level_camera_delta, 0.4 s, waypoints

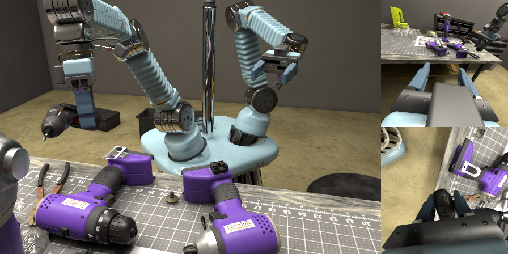R -215 252 621, 8 98 -16, 23 -18 -96, 46. L 202 213 812, -50 16 -85, -86 0 50, 70. Camera 366, 0 40 92, 100 1 0

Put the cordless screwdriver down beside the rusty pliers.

R518548523532500473490 L500500500500500500500
